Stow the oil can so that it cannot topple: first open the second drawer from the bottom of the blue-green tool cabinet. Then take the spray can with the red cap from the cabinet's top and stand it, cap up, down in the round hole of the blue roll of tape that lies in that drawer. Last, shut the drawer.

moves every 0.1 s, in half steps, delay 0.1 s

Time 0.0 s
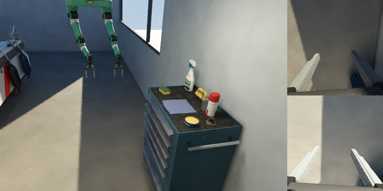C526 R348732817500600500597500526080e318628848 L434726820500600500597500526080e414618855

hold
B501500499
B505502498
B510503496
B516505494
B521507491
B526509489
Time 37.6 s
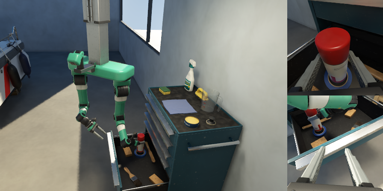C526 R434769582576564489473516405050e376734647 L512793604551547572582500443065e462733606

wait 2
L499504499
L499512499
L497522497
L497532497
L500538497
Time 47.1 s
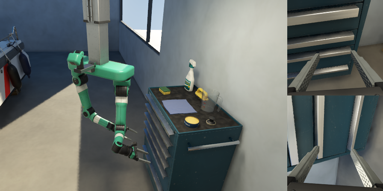C526 R495787610580556522446583486080e393734621 L526756513587547516518500402080e470732562

hold
hold
hold
hold
hold
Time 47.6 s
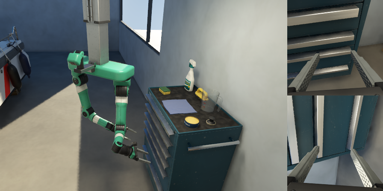C526 R494787610580556522446583486080e392735622 L526756513587547516518500402080e470732562

hold
hold
hold
hold
hold
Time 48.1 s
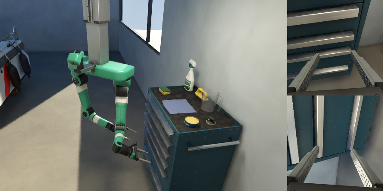C526 R494787610580556522446583486080e392735622 L526756513587547516518500402080e470732562

done
